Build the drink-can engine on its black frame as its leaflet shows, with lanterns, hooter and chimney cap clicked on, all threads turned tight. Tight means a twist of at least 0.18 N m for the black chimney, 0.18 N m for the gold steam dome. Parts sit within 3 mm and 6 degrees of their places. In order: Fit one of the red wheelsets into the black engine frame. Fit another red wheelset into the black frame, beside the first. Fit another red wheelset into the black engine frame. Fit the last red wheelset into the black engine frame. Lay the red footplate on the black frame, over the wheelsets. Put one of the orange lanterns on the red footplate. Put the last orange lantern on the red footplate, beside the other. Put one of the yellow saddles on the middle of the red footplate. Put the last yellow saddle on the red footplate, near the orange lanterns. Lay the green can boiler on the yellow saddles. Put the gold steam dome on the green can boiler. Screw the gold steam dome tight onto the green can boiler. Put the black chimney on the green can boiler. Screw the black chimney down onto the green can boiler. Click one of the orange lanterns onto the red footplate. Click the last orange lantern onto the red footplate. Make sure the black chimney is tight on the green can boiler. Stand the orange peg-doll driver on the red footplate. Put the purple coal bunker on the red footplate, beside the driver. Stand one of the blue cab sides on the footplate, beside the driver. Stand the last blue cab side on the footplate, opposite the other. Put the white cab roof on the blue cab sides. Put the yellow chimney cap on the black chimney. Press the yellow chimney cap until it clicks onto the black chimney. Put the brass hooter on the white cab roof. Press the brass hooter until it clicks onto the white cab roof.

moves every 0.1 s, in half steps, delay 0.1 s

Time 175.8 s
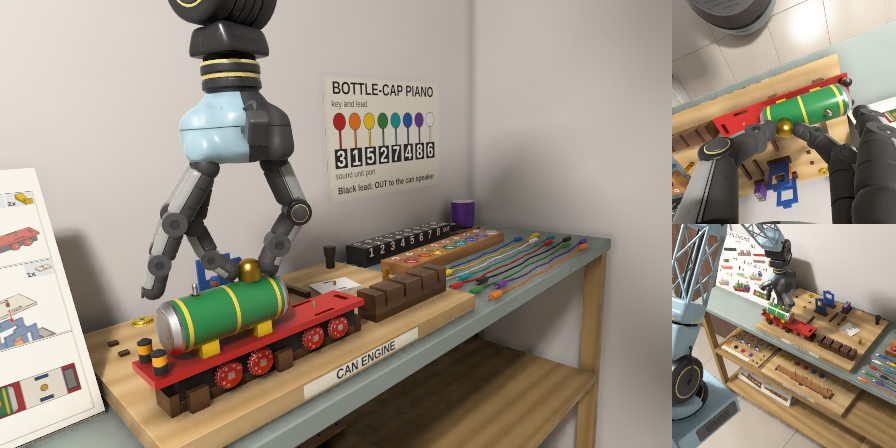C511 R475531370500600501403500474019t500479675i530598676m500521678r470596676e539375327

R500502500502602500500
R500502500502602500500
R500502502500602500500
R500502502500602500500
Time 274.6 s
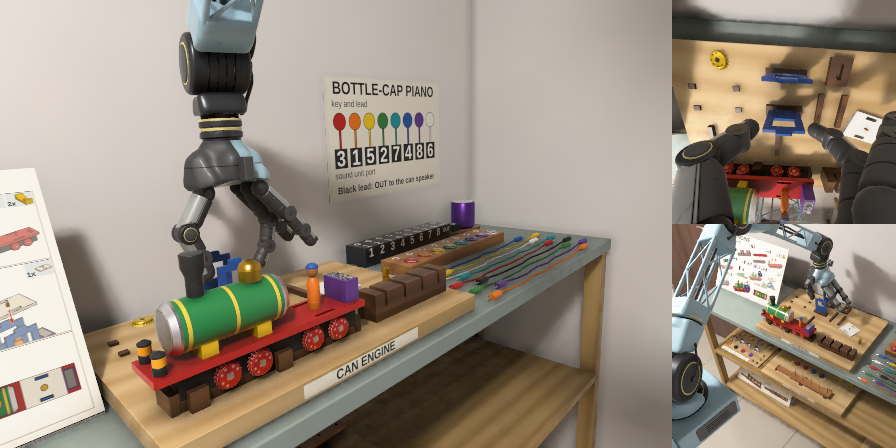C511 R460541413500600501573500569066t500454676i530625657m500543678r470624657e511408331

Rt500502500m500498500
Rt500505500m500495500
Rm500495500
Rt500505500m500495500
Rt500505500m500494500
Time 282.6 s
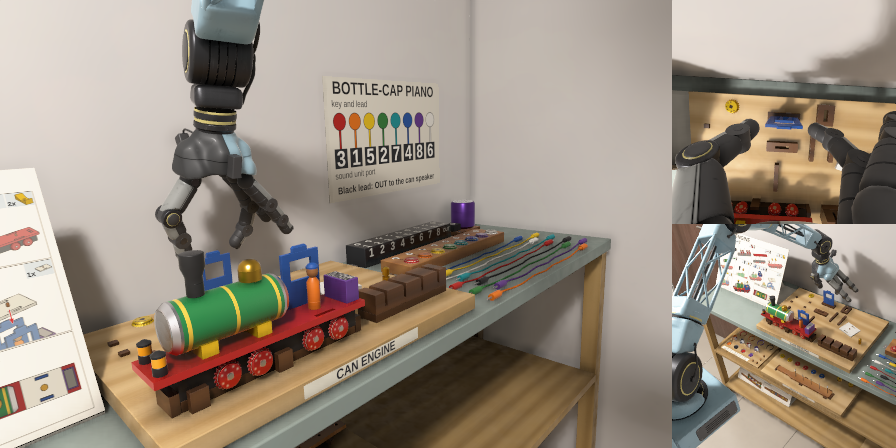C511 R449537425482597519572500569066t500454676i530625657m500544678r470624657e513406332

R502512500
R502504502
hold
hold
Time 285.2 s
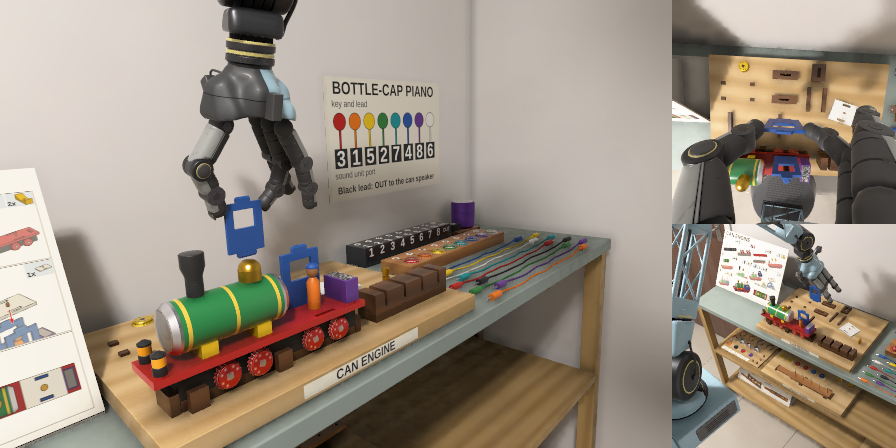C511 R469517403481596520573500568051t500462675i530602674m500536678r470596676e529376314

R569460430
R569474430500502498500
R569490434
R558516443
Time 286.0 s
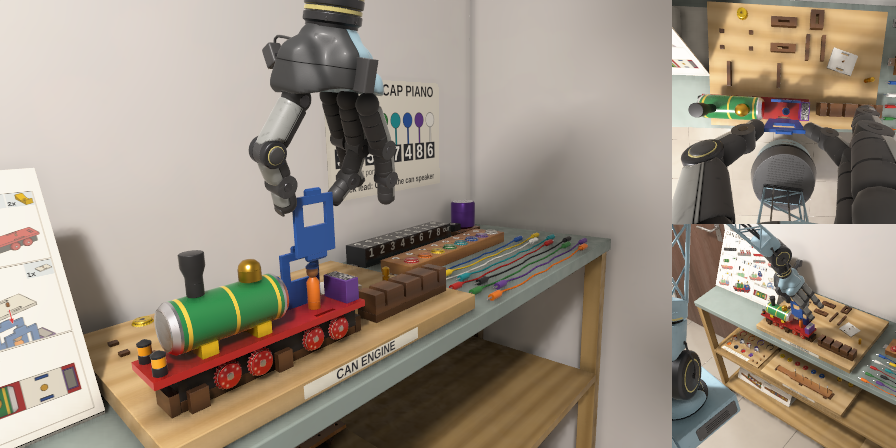C511 R494516379482596521574499568051t500462675i530601674m500536678r470595677e545361303

R502552500
R502528500
R502510500
hold
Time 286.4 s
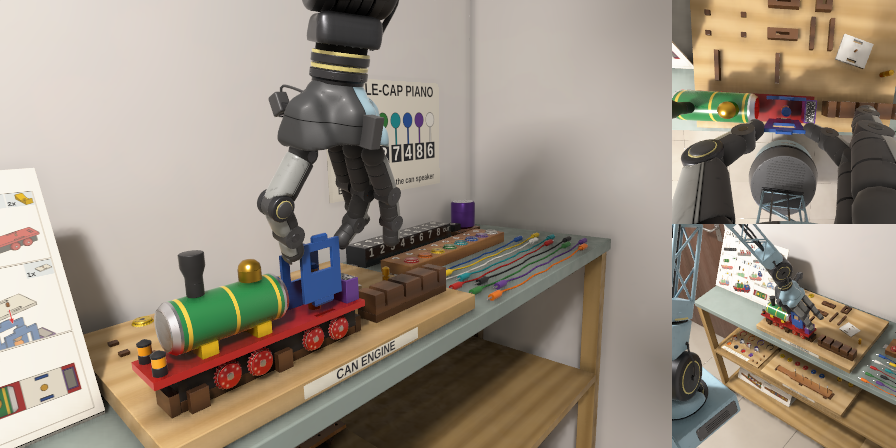C511 R494528379483596521574499568051t500462675i530601674m500536678r470595677e541366311

hold
R500506500498500500500
R502512500496500500500
R502510502
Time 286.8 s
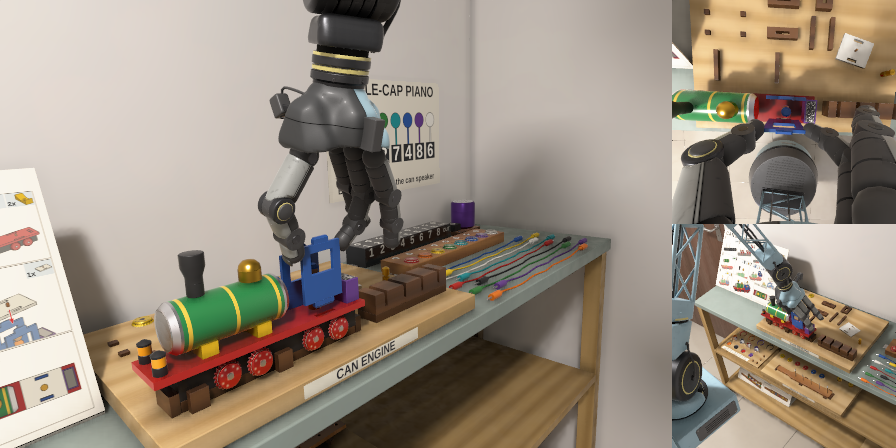C511 R494528379482596520574499568051t500462675i530601674m500536678r470595677e541366311

hold
hold
R500502500
R500504500
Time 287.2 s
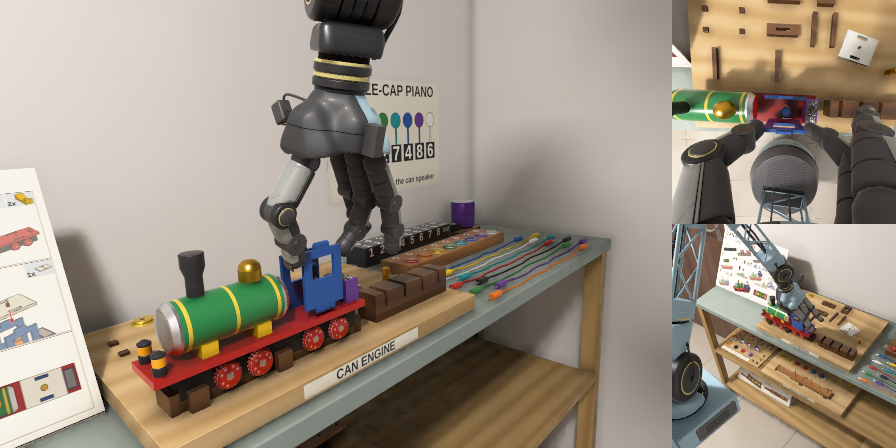C511 R495530379482597519574500568051t500462675i530601674m500536678r470595677e541367313

R500506500
R500506500
R500508500
R500510500
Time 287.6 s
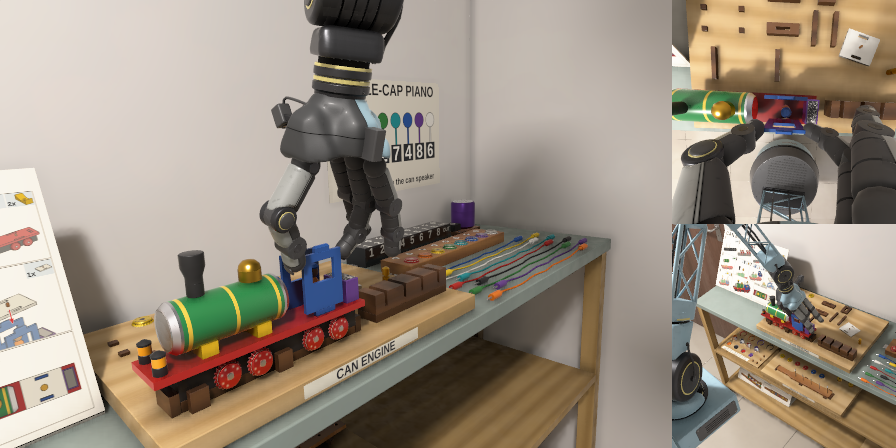C511 R494531379482597519574500568051t500462675i530601674m500536678r470595677e540367314

R500508500
hold
hold
Rt500516496i500505497m500475493
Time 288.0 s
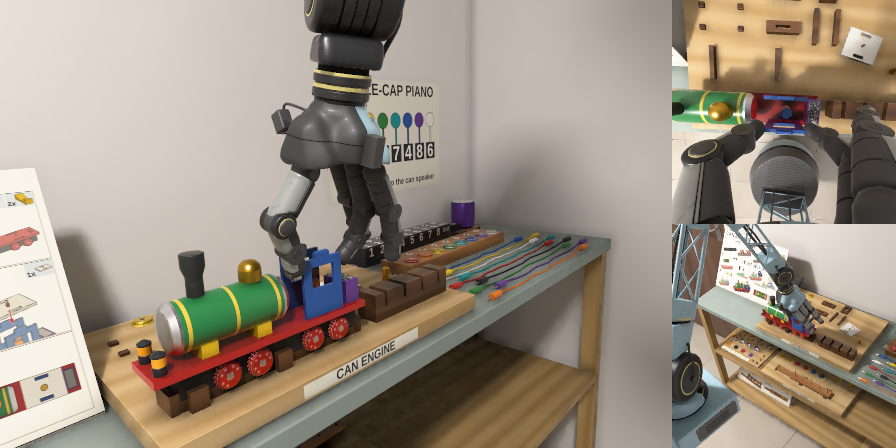C511 R494532379482597519574500568051t500462675i530601674m500536678r470595677e540368315

Rt500505499i500502499m500491498
Rt500499500i500501500m500500501
Ri500499500m500501500
Rt500499500
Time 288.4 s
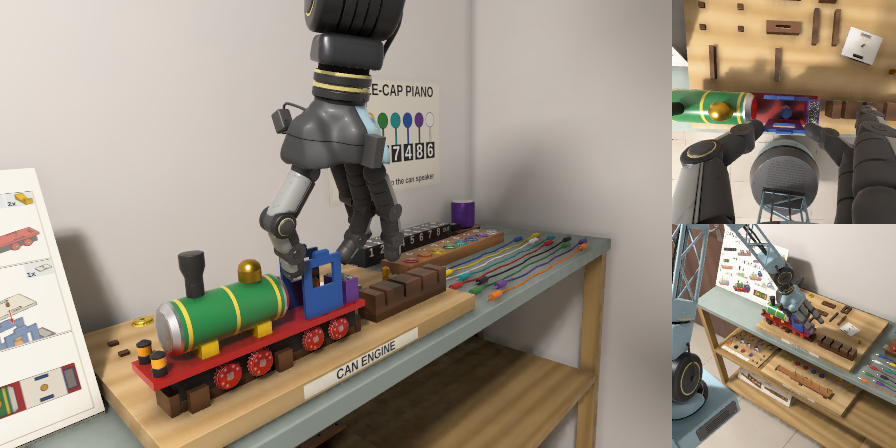C511 R494532379482597519574500568055t500460675i530602674m500538678r470595677e540368315

Ri500498502
Rt500497500i500501500m500502500r500505497
Rt500494500i500509495m500505500r500514493
Rt500494500i500514491m500506500r500517491
Rt500497500i500517487m500503500r500516490
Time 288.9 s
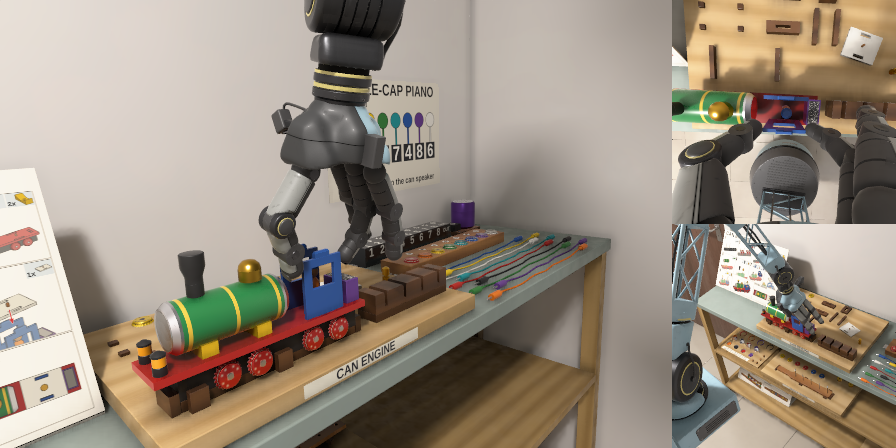C511 R494532379482597519574500568060t500457675i530604673m500541678r470600674e540368315

R500494500i500512491r500513491
R500470500i500509493r500511491
R502450500i500509492r500509493
R502460498i500505495
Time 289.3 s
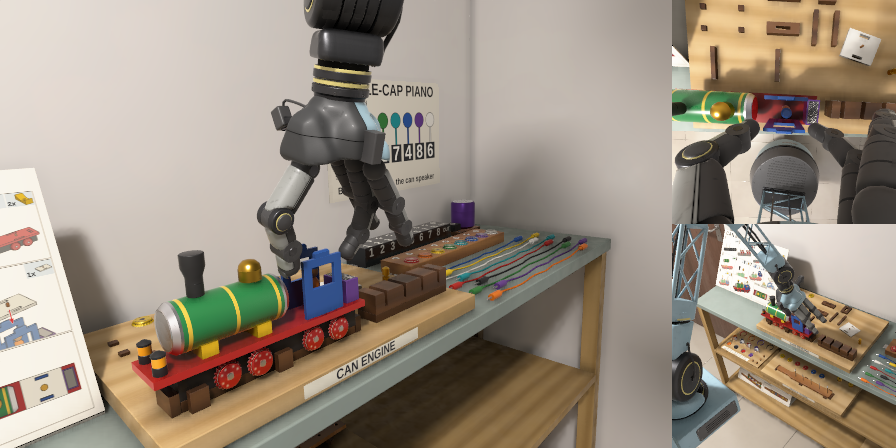C511 R494530379482597519574500567066t500454675i530619662m500544678r470619662e541367313

Ri500504497r500503497
R498500502
hold
hold
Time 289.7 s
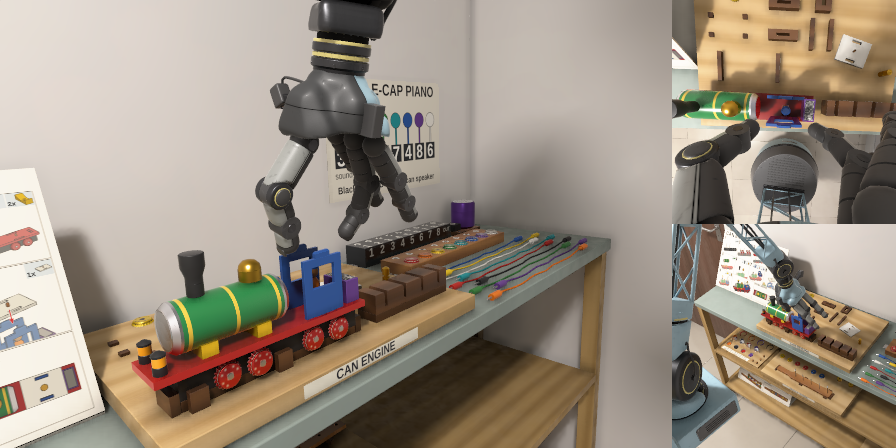C511 R494525379482597519574500567066t500454675i530624657m500544678r470624658e542364310

hold
Rt500497502m500502501
Rt500487504m500513503
Rt500470504m500529503
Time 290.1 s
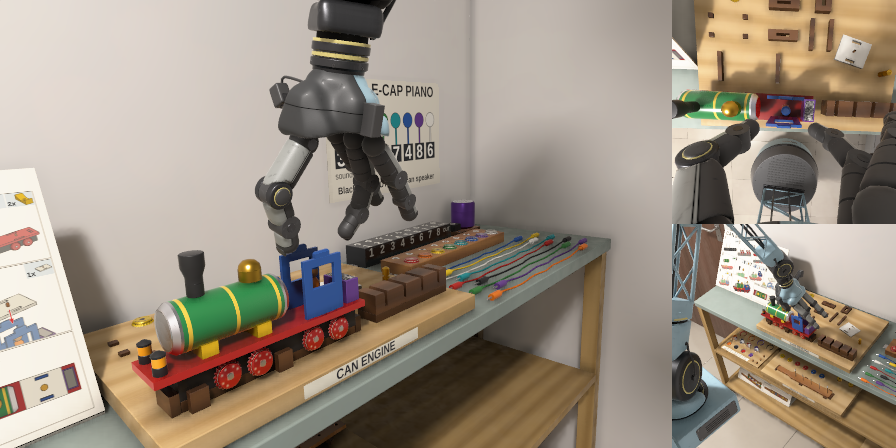C511 R494525379482597519574500568067t500454676i530625657m500544678r470624657e542364310

Rt500459500m500539500
Rt500466497m500532497
Rt500479495m500519496
Rt500491497
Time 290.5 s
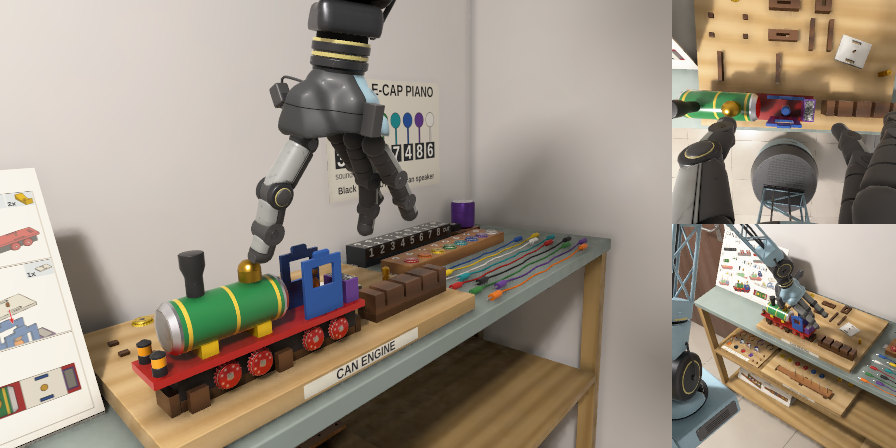C511 R494525379482597519574500568144t500416679i530625657m500583680r470624657e542364310

hold
Rt500498499
R500496504500498500500t500503500m500496500
R501488510500498498500t500507500m500493500
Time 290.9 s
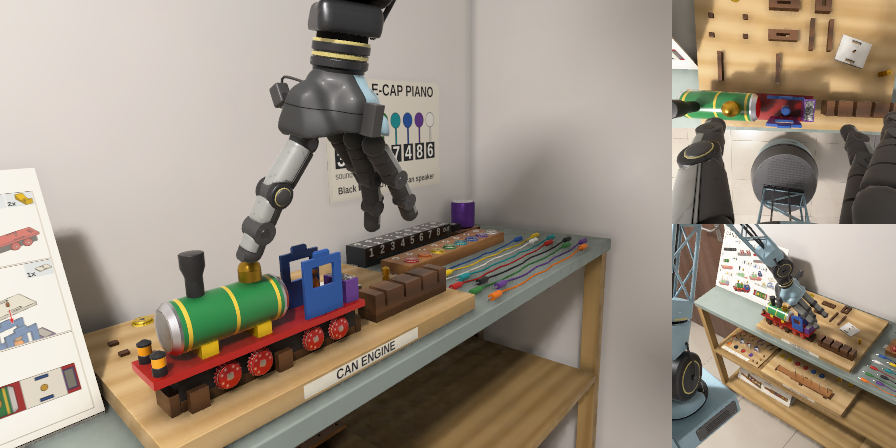C511 R494525379482597519574500568152t500407676i530625657m500590678r470624657e542364310

R501486518498498498500t500509500m500490500
R500488526498498498500t500510500m500490500
R503494538498498496500t500510500m500490500
R502496544496498494500t500508500m500490500
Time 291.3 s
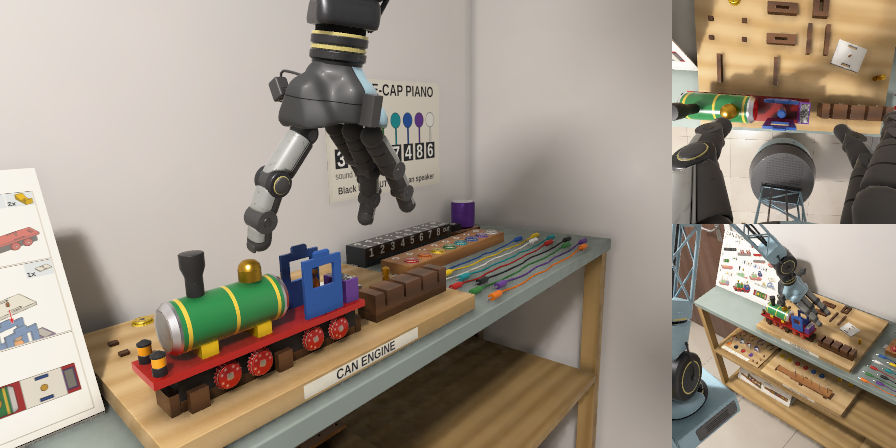C511 R495522383483597518573500569139t500417676i530625657m500579678r470624657e543364310

R502500548496498494500t500507499m500490499
R502504552496496496500t500506499m500489500
R502506554496496496500t500507499m500489500
R500508554496496494500t500507499m500489500e478528530
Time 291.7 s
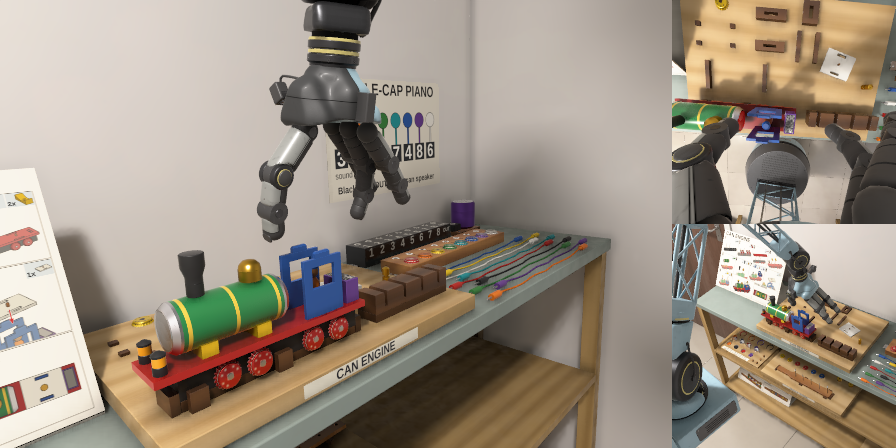C511 R495522393486598514571500570116t500427676i530625657m500566678r470624657e540368315

R500510552496496494500t500508500m500489500e478530530
R502512552496496496500t500509500m500489500e483532534
R504514554496496496500t500509500m500489497e485532537
R500516552496496496500t500509500m500488492e485532539
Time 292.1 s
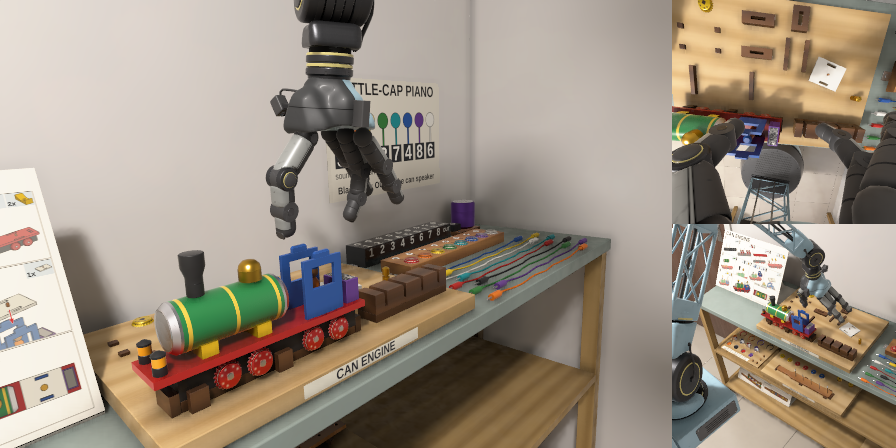C511 R495524404490599510569499572094t500435676i530625657m500553678r470624657e536375323

R500520548496498496500t500509500m500489487e487534539
R502522548498498496500t500509500m500490486e487536539
R502522550498496496500t500509499m500491490
R500522548496496496500t500510494m500490495
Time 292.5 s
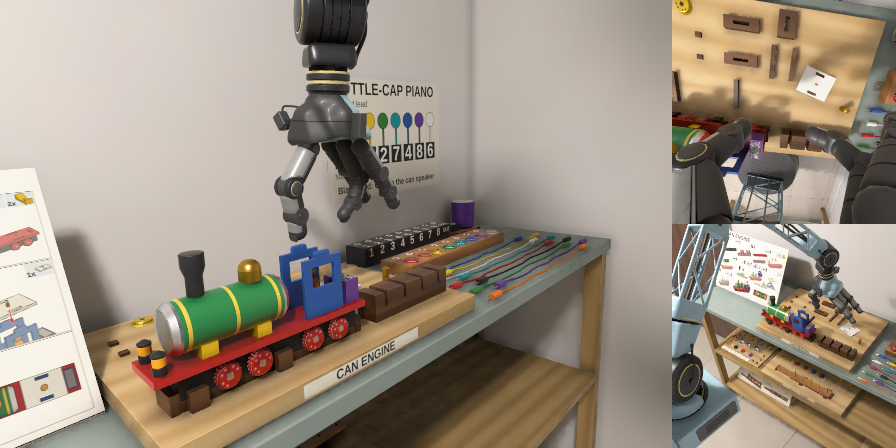C511 R496529415493600507567499574069t500445676i530625657m500537665r470624657e532382331

R502528546496496496500t500511490m500490499
R502530544498498496500t500511486m500490500
R501532542498498496500t500510487m500495500
R501534540498498496500t500510492m500494500
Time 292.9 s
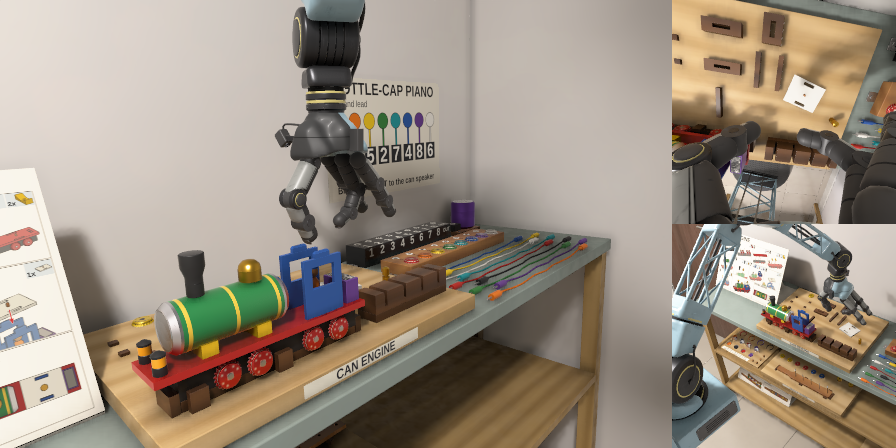C511 R496534425496600504565500576043t500459666i530625657m500525660r470624657e530391340

R503540536498498498500t500508496
R503542532498498498500t500506500
R500542528498498498500t500505501
R500544522t500506501
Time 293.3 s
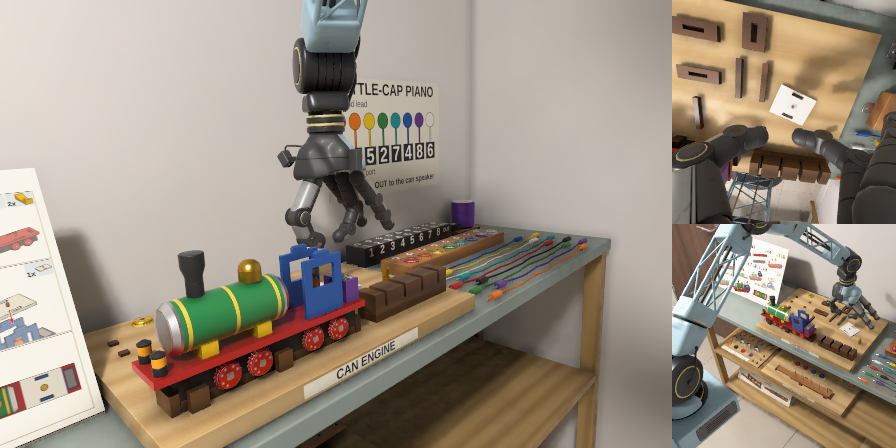C511 R496542433499600501564500577027t500470657i530625657m500520660r470624657e528401348

R501542516500498500500t500506500
R501536510t500505500
R498530506500500500500t500505500
R500526502t500502498i500499501m500495498r500499501
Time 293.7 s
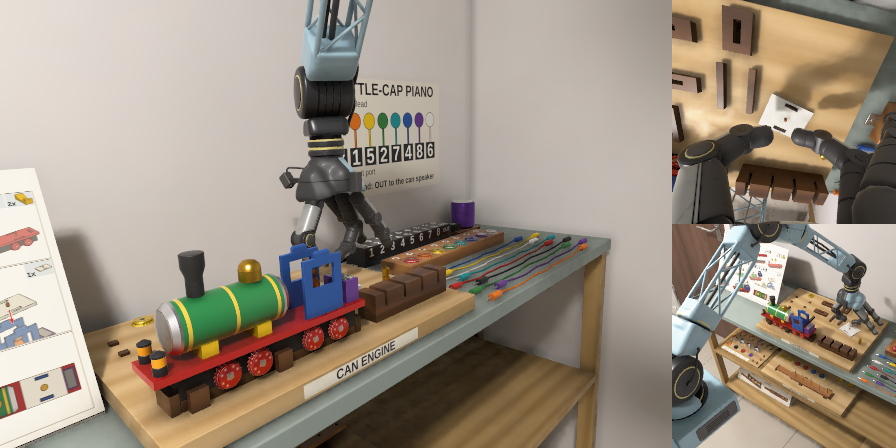C511 R496551437500600500563500578020t500476658i530625657m500519660r470624657e526409353

R502518500t500501499i500500501m500499499r500501500
R500508502t500501499m500498499
R500500500m500502501
Rt500501500
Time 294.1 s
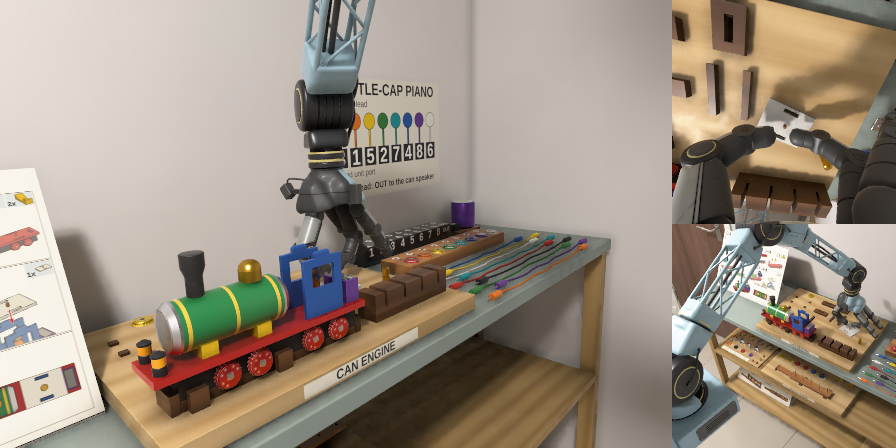C511 R496555437500600500563500578016t500478658i530625657m500517659r470625657e526412354

Ri500501499
hold
R500502500
R502512500
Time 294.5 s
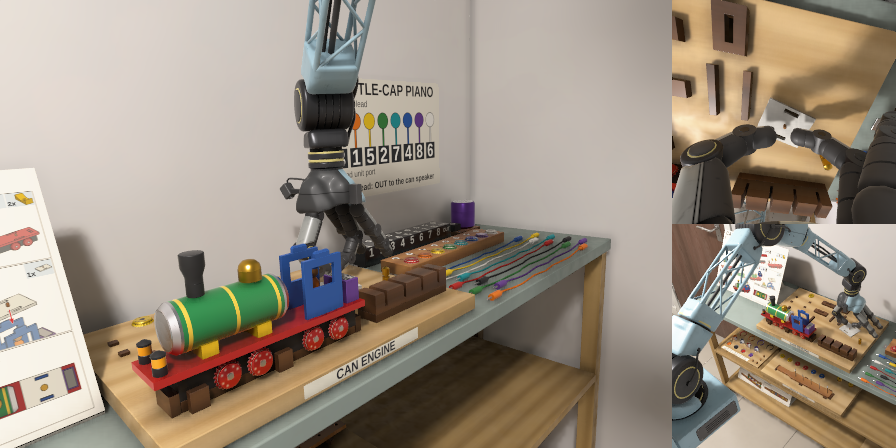C511 R496555437500600500563500578016t500479658i530623658m500518660r470625657e526412354

R504522500
R502524500498500500500
R500518500
R500510500
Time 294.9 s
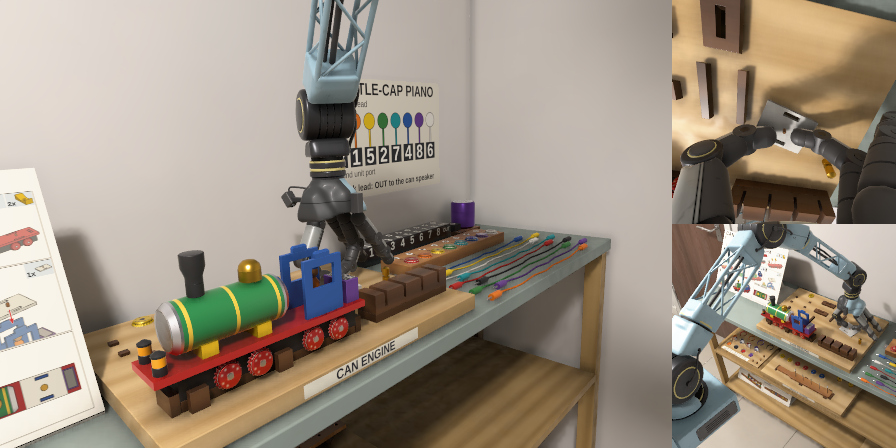C511 R496559437500600499563501578016t500479658i530623658m500518660r470625657e526414355

R500502500
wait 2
Rt500502500m500498500
Rt500505500m500495500
Rm500495500
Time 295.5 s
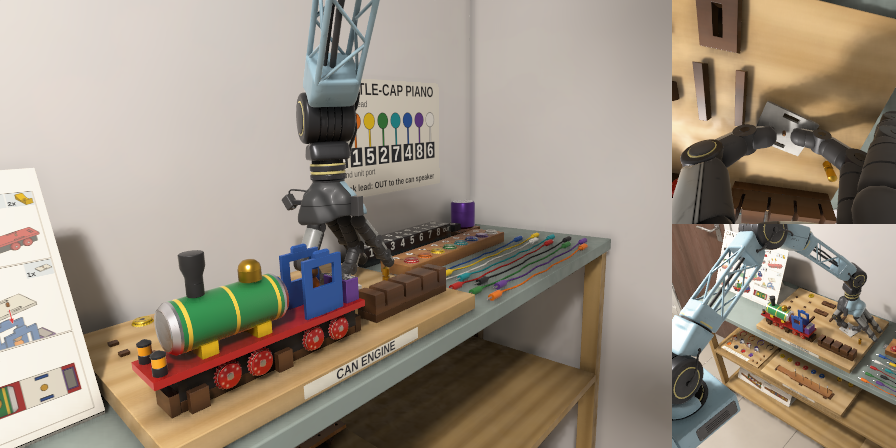C511 R496560437500600499563501578016t500479658i530623658m500518660r470625657e526415356

Rt500504500m500495500
Rt500504500m500495500
Rm500495500
Rt500504500m500495500
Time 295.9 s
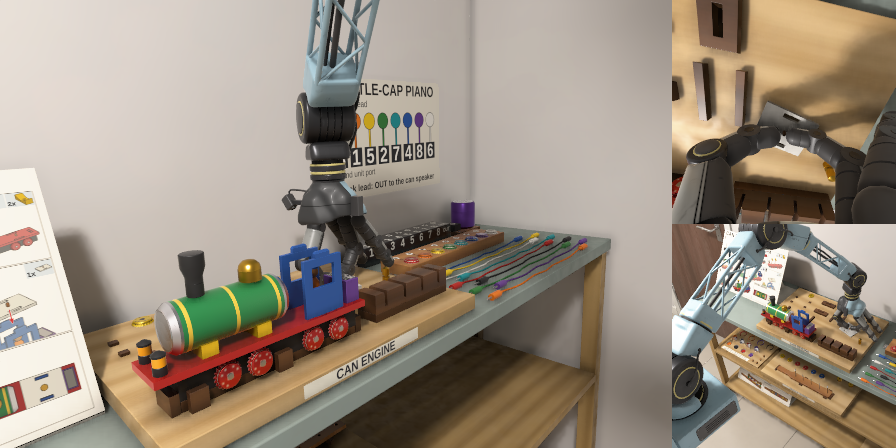C511 R496560437500600499563501578005t500484658i530623658m500512660r470625657e526415356

Rt500504500m500496500
Rt500504500m500499500
R500492500t500500499i500501499m500497498r500498501
R500484500t500501498i500497503m500494496r500494505
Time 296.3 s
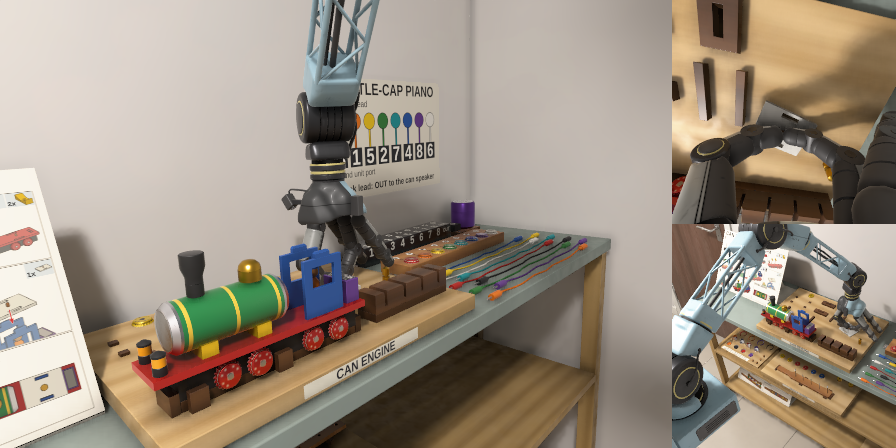C511 R496560437500600500563501578000t500487658i530623658m500509661r470625657e526415356

R500476500t500502498i500493505m500494497r500493506
R502470498i500492506r500492506
R499452492500498500500i500492506r500492506
R499432482i500492505r500492506
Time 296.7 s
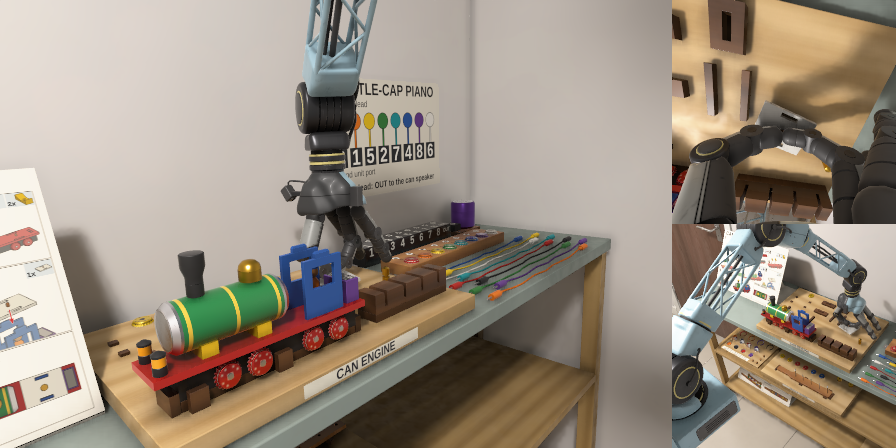C511 R496555437500600500563501578000t500486658i530616664m500507660r470618663e526412354

R497418464500494500500i500492505r500492505
R494416446500490498500i500492505r500492505
R492424430500488498500i500492505r500492505
R491436418498488498500i500493504r500493504
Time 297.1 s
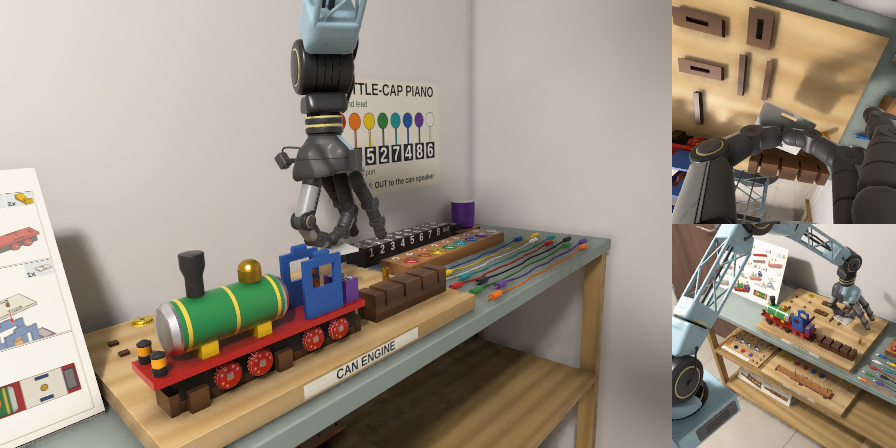C511 R496539429499600500560500580000t500486658i530607670m500507660r470608669e529398346

R490448408498486498500
R488456405498486500500
R488464401498486500500
R490472399498486498500
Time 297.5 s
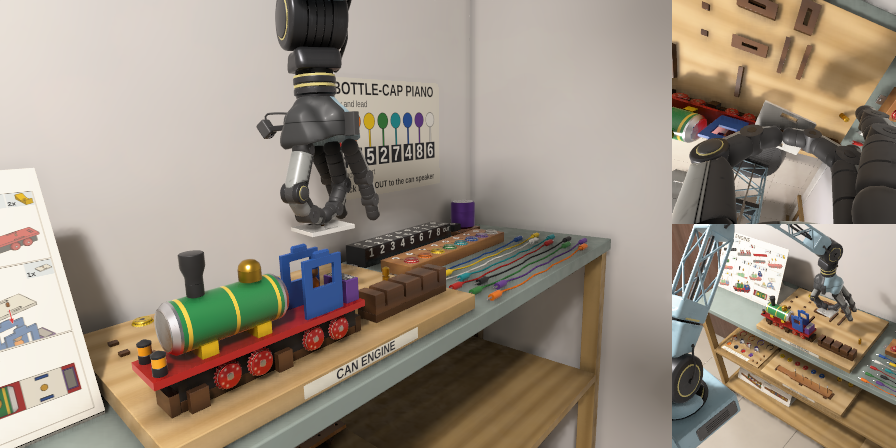C511 R493528411499600500552500586000t500486658i530601674m500507660r470601673e532383332

R490480400500486498500
R489488409500488498500e503468444
R492502432498492500500e497484462
R497516458e493498485
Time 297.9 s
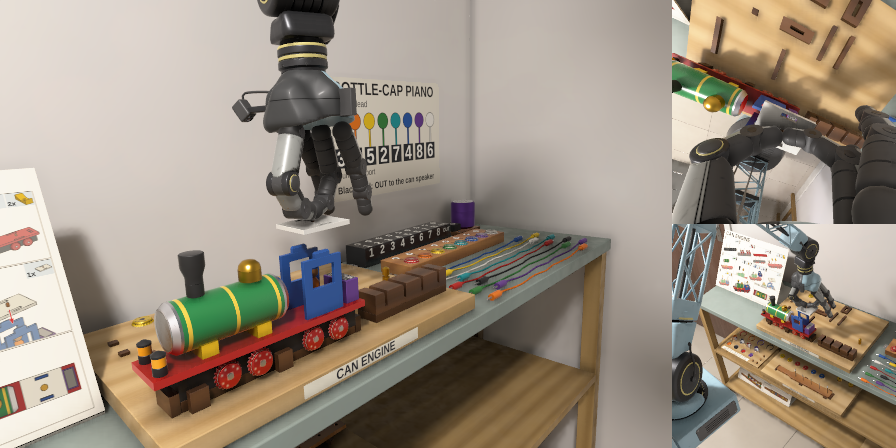C511 R491523390500600500543500590000t500486658i530600674m500507660r470601673e534374319

R499516482e496504496
Re498504502
hold
hold
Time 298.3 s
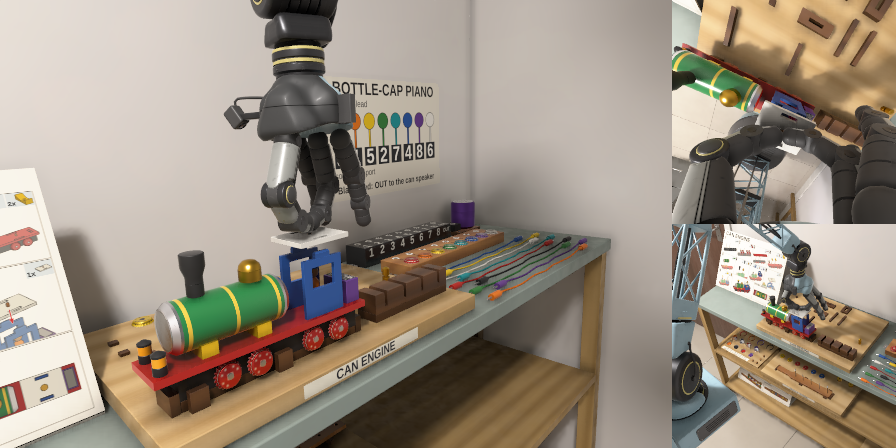C511 R491526384499600499542501591000t500486658i530600674m500507660r470601673e533374316

R498508502498500498500
R496516502
R498514502498502500500
hold
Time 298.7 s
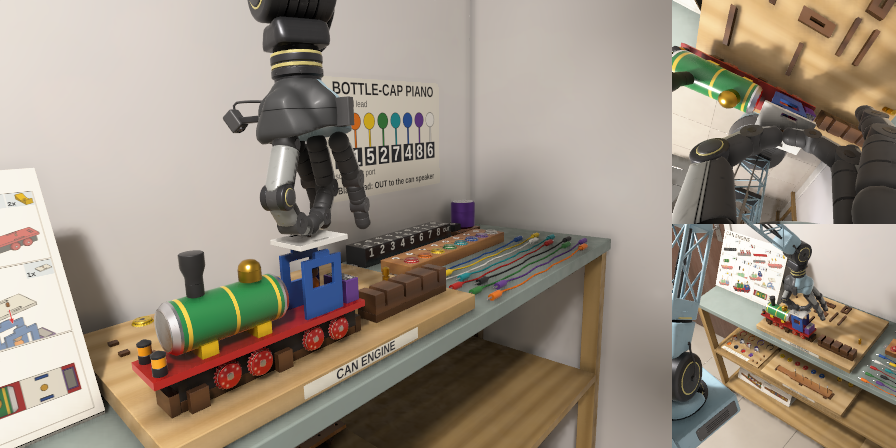C511 R490527384500600498542501591000t500486658i530600674m500507660r470601673e532375317

hold
hold
R498502500
R498504500
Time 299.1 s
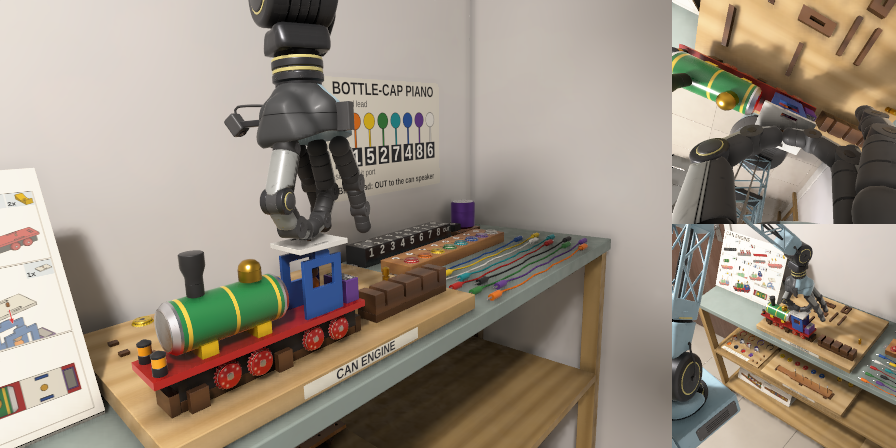C511 R490528384500600498543502590000t500486658i530600674m500507660r470601673e532375318

R500506498
R500506498
R500508500
R500510500
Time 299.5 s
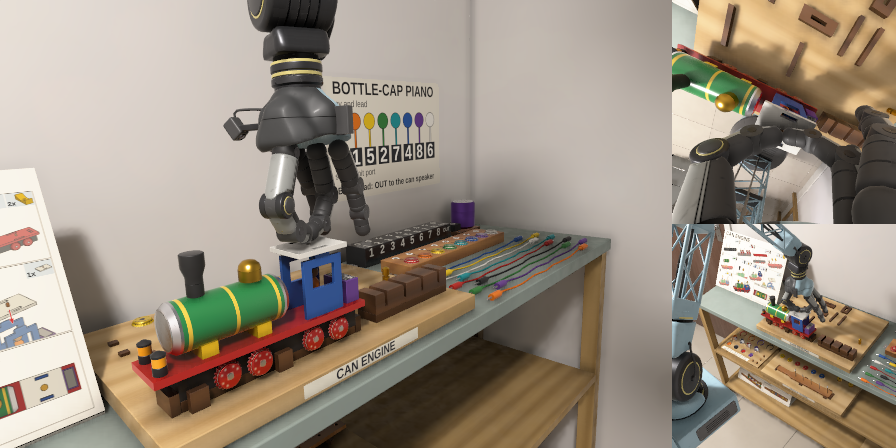C511 R490529384500600498543502590000t500486658i530600674m500507660r470601673e531376318

R500508500
hold
hold
Rt500502499m500498499
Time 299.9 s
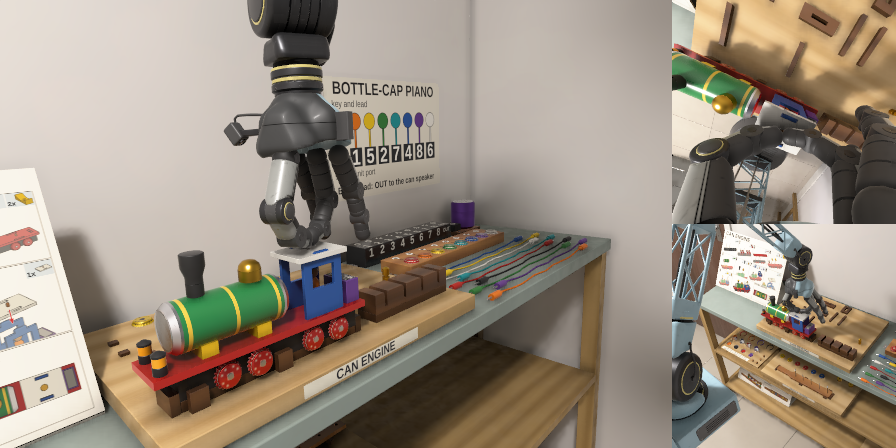C511 R490530384500600498543502590000t500486658i530600674m500507660r470601673e531377319

Rt500500499m500499500
Rt500499500m500501500
hold
Rt500497500i500507496m500505500r500507496
Rt500494500i500515491m500508500r500514491
Rt500495500i500516490r500516490
Rt500498500i500515489r500513491
Ri500510492r500510492
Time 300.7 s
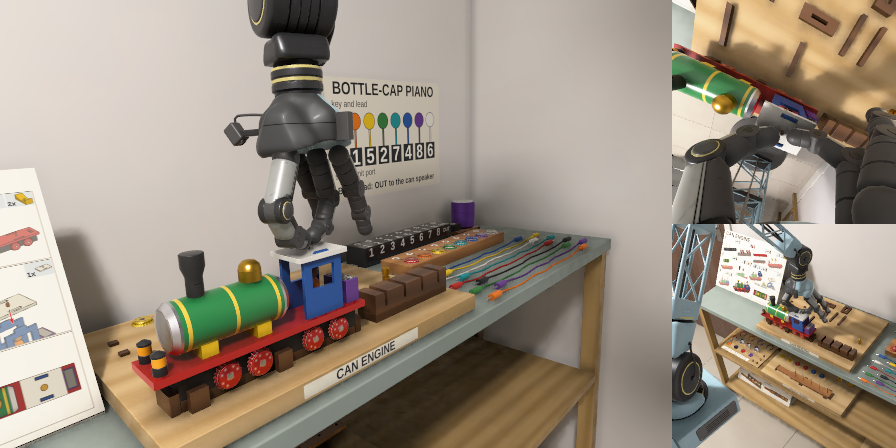C511 R490530384500600498543502590010t500482658i530613666m500514660r470613666e531377319

Ri500507494r500507494
R500484500
R500456500i500502498
R502450500
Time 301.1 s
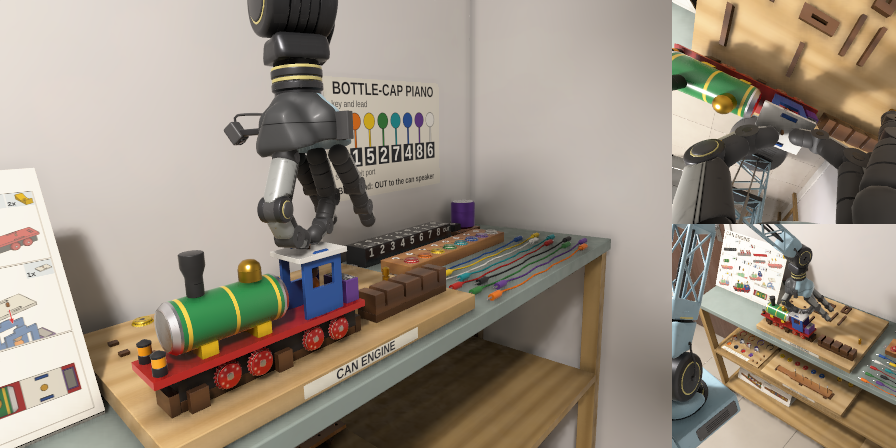C511 R490529384500600498543502590011t500481658i530623658m500516660r470623658e531376319

R502472500r500501499
hold
hold
hold
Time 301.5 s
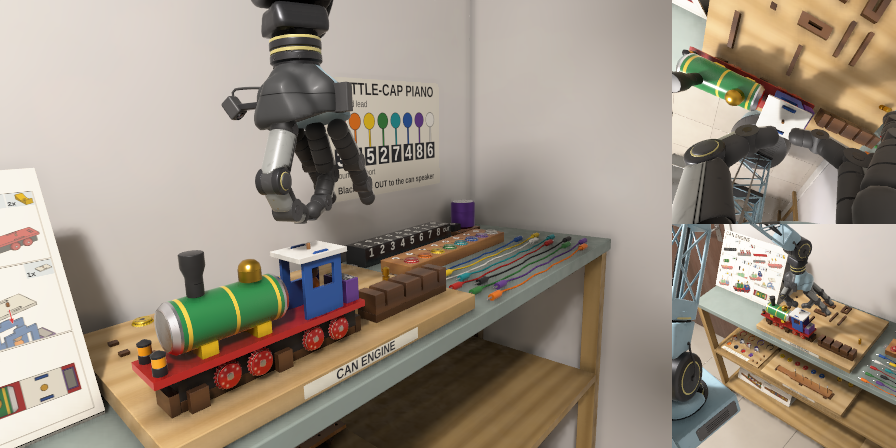C511 R490523384500600498543502590011t500481658i530624657m500516660r470624657e534373316

R483498507502476502500t500497500m500504500
R463498515502452502500t500493500m500507500
R451506518502440502500t500490500m500510500
R449516518502436502500t500490500m500510500
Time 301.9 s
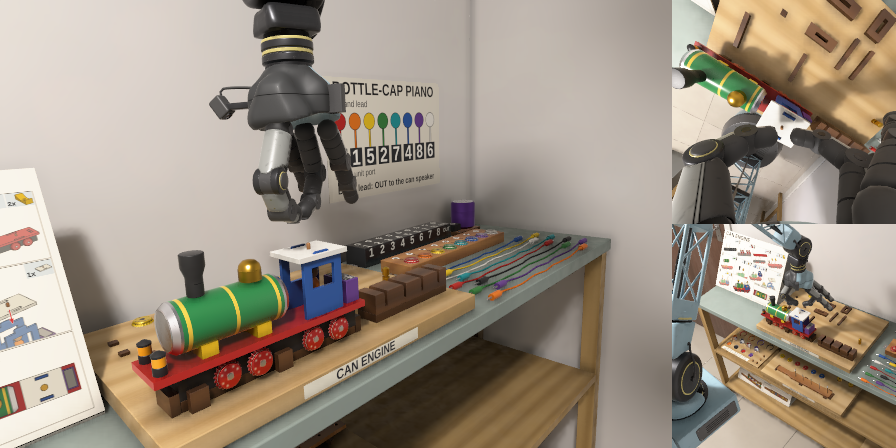C511 R486522386500600499526501596017t500479658i530624657m500519660r470625657e534374318

R447520518502434502500
R447522520502434502500
R447524518502434504500
R449526518502436504500
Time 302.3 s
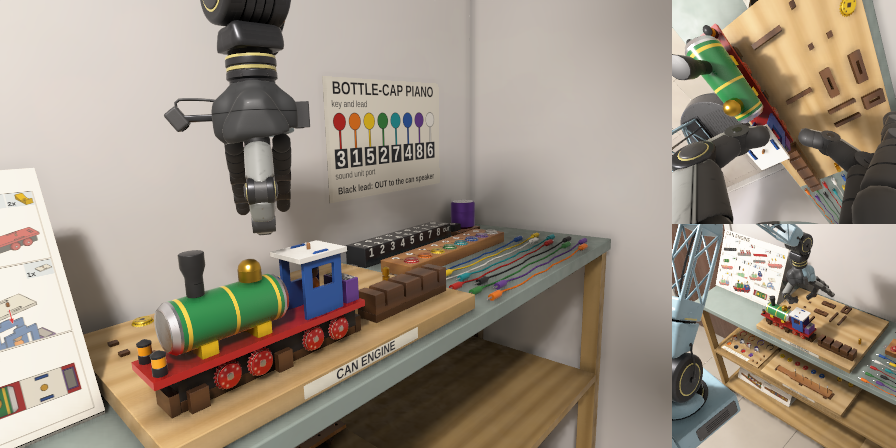C511 R475526390500600500478500597035t500470657i530624657m500529660r470625657e531380325

R449526520502436504500
R447526520502434502500
R449528520502434502500
R447528518502436502500
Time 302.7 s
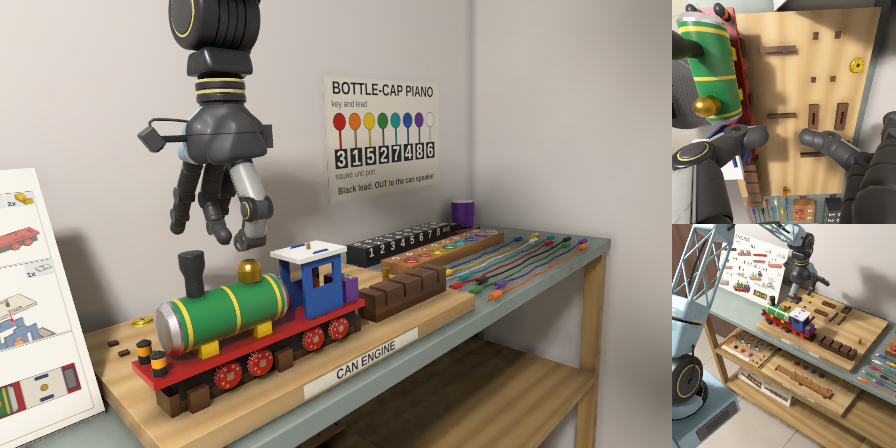C511 R464532394498600501434498575037t500469658i530624657m500529660r470625657e529388334

R449528520504436504500
R447530518504434504500
R449530518504434502500
R449530518504436502500
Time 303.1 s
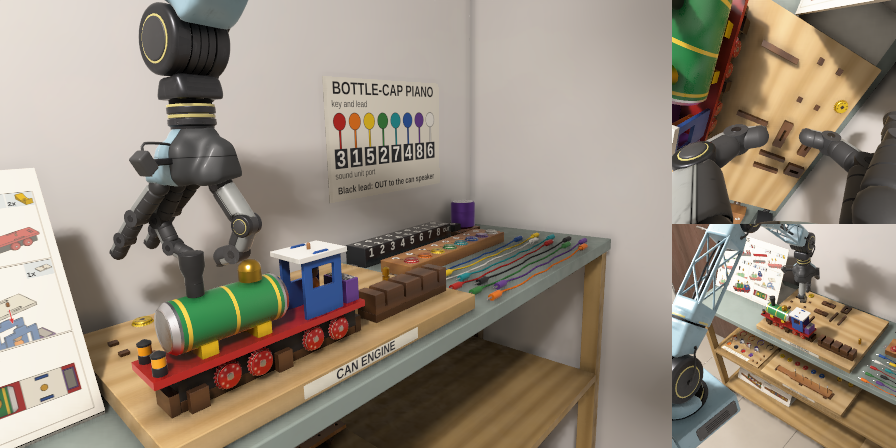C511 R452538398497600502406497534037t500469658i530624657m500529660r470625657e526397342

R449532520504436502500
R447532520504436502500
R447532518504434502500
R447532518504434502500
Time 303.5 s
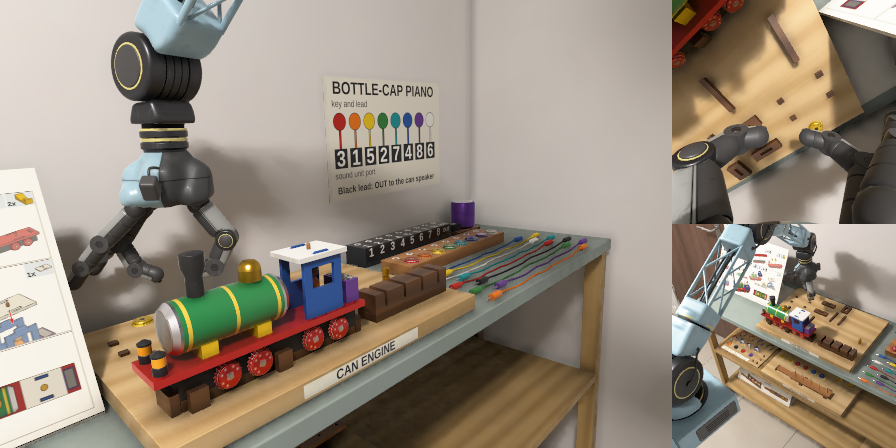C511 R441545402497600502401497486037t500469658i530624657m500529660r470625657e523410349

R449532520506436502500
R449534520506436502500
R451536518504438502500
R457536516504446500500
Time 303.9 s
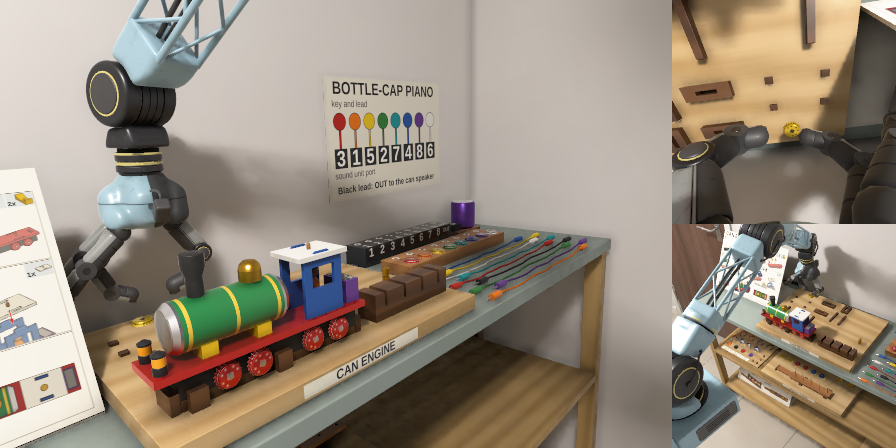C511 R430552406495600504420499440037t500469658i530624657m500529660r470625657e520424355

R475524510504468500500
hold
hold
hold
